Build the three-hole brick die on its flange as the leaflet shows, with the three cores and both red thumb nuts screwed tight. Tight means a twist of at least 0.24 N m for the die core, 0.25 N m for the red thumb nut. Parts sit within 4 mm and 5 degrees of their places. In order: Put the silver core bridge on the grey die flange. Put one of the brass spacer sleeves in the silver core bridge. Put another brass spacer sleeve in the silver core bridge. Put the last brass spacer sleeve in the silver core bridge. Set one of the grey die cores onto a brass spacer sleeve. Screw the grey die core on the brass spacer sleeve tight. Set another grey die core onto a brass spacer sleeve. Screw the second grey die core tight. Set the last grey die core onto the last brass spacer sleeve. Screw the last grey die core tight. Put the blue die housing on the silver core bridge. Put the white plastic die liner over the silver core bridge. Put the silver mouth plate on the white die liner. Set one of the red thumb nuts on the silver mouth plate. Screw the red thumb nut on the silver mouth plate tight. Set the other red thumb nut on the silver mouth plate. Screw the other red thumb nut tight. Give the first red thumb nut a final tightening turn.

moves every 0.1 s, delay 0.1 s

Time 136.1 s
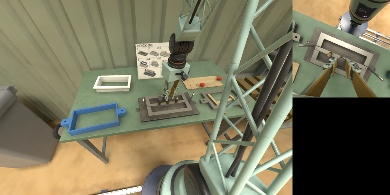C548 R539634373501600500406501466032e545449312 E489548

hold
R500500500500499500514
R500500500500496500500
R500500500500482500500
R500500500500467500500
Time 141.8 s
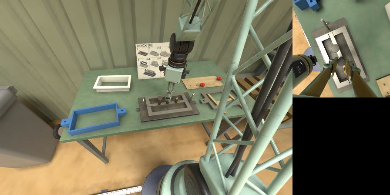C548 R539634373500600499552501586032e545449312 E489548

R499500501501542500500
R499500501500542500500
R500500501500541500500
R500500501501541500500
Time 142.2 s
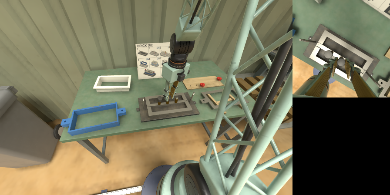C548 R539634373500600499592501539032e545449312 E489548

R500500501501541500500
R500500501501542500500
R500500501500542500500
R500500501500541500500
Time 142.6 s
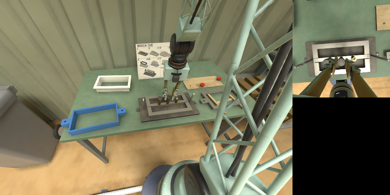C548 R539634373500600500598500478032e545449312 E489548

R500500501500541500500
R500501501500541500500
R500501501500540500500
R501501501501539500500
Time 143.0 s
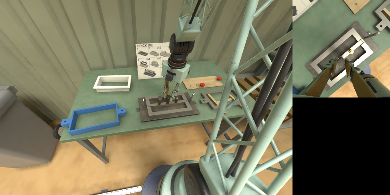C548 R539635373500600500567500426032e545449312 E489548

R501501501501539500500
R501501501500540500500
R500501501500540500500
R500501501500539500500
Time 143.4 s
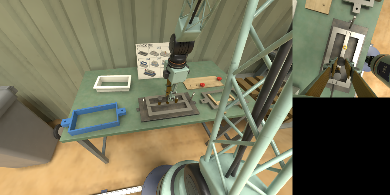C548 R539635373500600500514500401032e545449312 E489548

R501501501501539500500
R501501501500539500500
R501501500500540500500
R500501500500541500500
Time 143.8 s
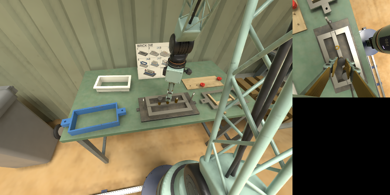C548 R539635373500600500457500410032e545449312 E489548

R500501500501537500500
R500500501501532500500
R500500501500527500500
R500500500499523500500
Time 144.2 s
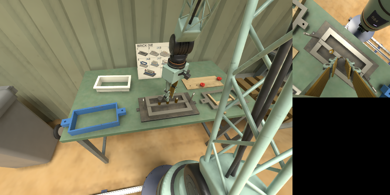C548 R539635373500600501418501442033e545449312 E489548

R500500500500520500500
R500500500500516500500
R500500500500510500500
hold
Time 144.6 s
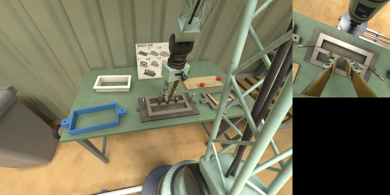C548 R539635373501600500406501465032e545449312 E489548

hold
R500500500500501500517
hold
hold
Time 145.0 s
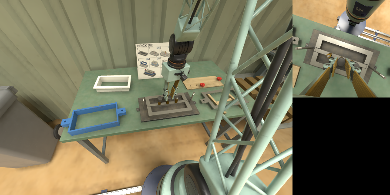C548 R539635373501600500406500466033e545449312 E489548

R500498500
R500487500
R500474500501499500514
R501464501501497500500
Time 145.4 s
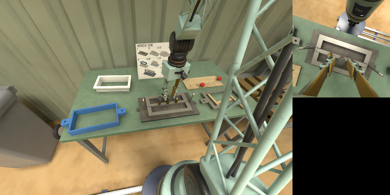C548 R539629374501600501406501466058e545447307 E489548

R503460505501494500500
R509462514502489500500
R515469523505485499500
R520481532507483498500
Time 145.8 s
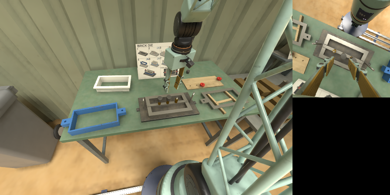C548 R543613379500600505412503453063e548443293 E489548

R522490535508483497500
R523497538509483497500
R524502538509483496500
R525503539510483495500
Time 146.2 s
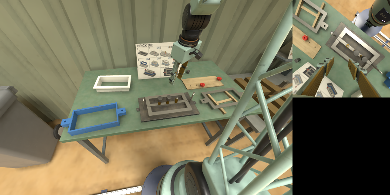C548 R552611394500599516427511433063e551444297 E489548

R526504540510483495500
R527503540509483494500
R528503541508483493500
R528504542507483492500
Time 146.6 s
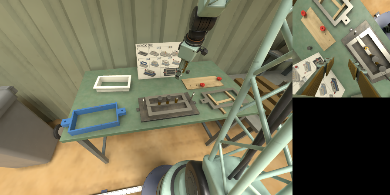C548 R563612411501596527447523418063e555447305 E489548

R530504541506483492500
R530504542504483492500
R531503542503483492500
R531504542501483492500
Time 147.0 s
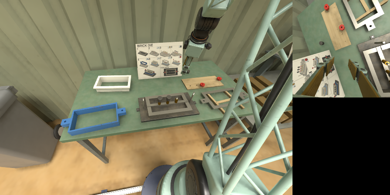C548 R575613429503595531473531409063e560452318 E489548

R530505542499483492500
R529505542498482492500
R528504542496483493500
R525504541494484495500
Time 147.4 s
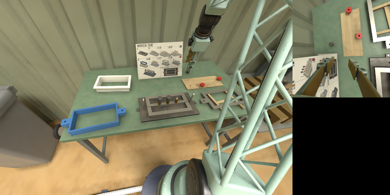C548 R587614447503596527500527404063e566460333 E489548

R522505540493484496500
R521507537492484497500
R519508535492484498500
R517513533492484499500
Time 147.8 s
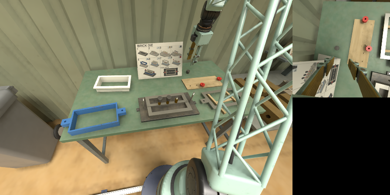C548 R596616462501599514524513404063e572473351 E489548

R515518530493483499500
R514523526494482499500
R512528522495482499500
R509531517497483499500
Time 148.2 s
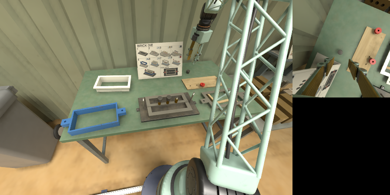C548 R602625474500600503549502413063e578489368 E489548

R507533513498484500500
R505532509499485500500
R503532506500487500500
R501527502501489499500
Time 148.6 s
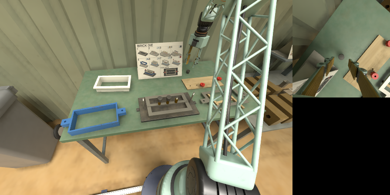C548 R604638478499600499567500426063e580500377 E489548

R501520500501492499500
R500511500501496500500
hold
R500500500501500500500
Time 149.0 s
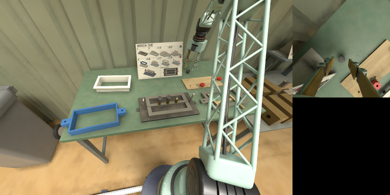C548 R604644478499600499572500431063e581502378 E489548

hold
R500502500
R501510500
R502519501501500499500
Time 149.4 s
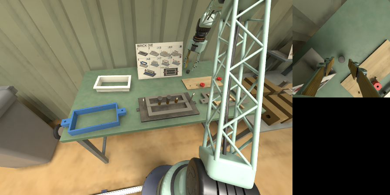C548 R604645478499600500572500431063e581503379 E489548

R502523501
R501518500
R500510500
hold
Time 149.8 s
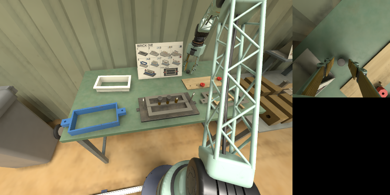C548 R605653478500600500572500431063e581506381 E489548

R500499500
R500499500500500500460
R500500500500500500460
R500500500500500500460
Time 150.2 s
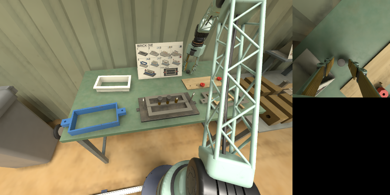C548 R605653478500600500572500431057e581506381 E489548

R500500500500500500465
hold
hold
hold
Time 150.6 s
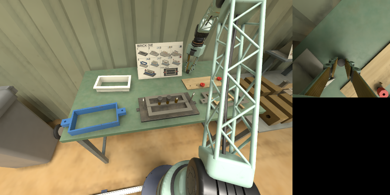C548 R605653478500600500572500431032e581506381 E489548

hold
R500487499500497500500
R499473497500494500500
R494461488500490500500
R489462478500486500500
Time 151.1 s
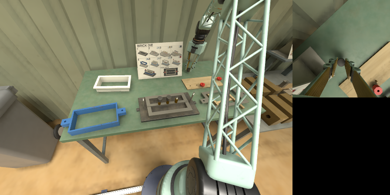C548 R604644476500600501578501438032e580499376 E489548

R484469466499484500500
R480479459499484500500
R477490454498485500500
R476493452497485501500
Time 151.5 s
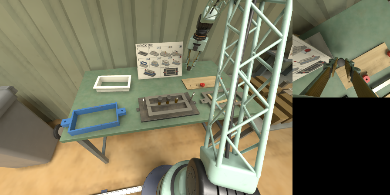C548 R596634460501600503591500458032e574483362 E489548

R476495451497486501500
R477495451497486501500
R476495451497486501500
R476495451497486501500
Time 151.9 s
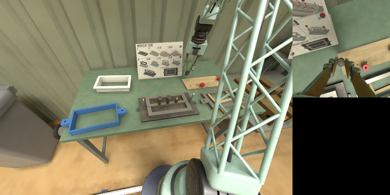C548 R586632439501600503598500478032e569471349 E489548

R476495452498486501500
R476495451498486501500
R477495451498487500500
R477495452497487500500
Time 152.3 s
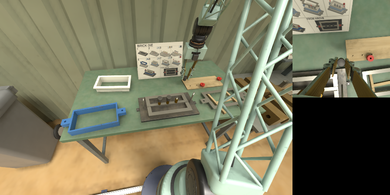C548 R576630418501600503600499498032e563461335 E489548

R476495452497488501500
R476495452497488501500
R476495451498489501500
R476495451498490501500
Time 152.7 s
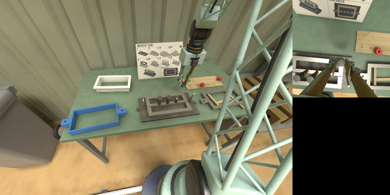C548 R566628398501600502599499516032e557453320 E489548

R477496452498490501500
R478497455497490501500
R483500464497493501500
R488504474497495501500
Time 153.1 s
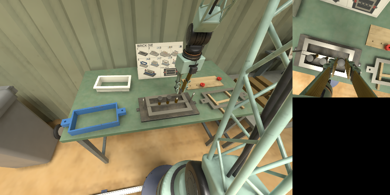C548 R557627379501600502596498529032e553447308 E489548

R494504487
hold
R500500501499500501500
R500500501
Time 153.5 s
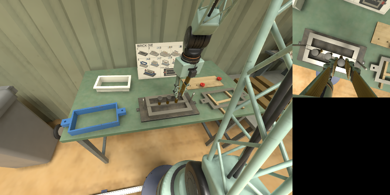C548 R555628375500600500595500531032e553447307 E489548

hold
hold
R499501501
R499504501
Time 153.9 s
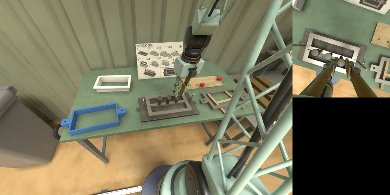C548 R555629376500600500595500531032e553447307 E489548

R499505501
R500505500
R500504500
R500505500
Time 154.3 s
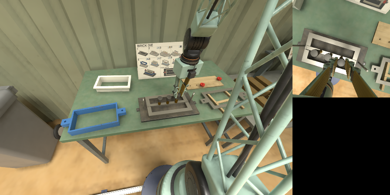C548 R555631376500600501595500531032e553448310 E489548

R500505500
R500505500
R500504499
R500504499
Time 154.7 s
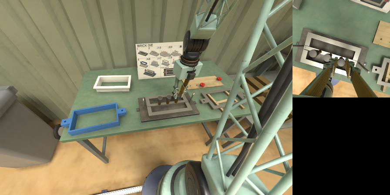C548 R555633376500600501595500531032e553449311 E489548

R500500500
hold
hold
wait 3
R500500500500517500500
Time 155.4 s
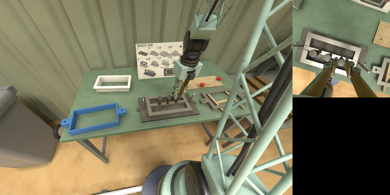C548 R555633376500600500595500531032e553449311 E489548

R500500500500533500500
R500500500500539500500
R500500500500539500500
R500500500500540500500
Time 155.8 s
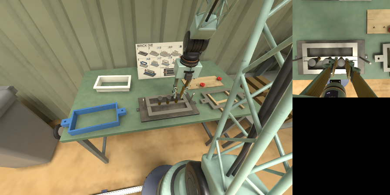C548 R555633376500600501599500486032e553449311 E489548

R500500500500540500500
R500500500500540500500
R499500500500540500500
R499500500500539500500
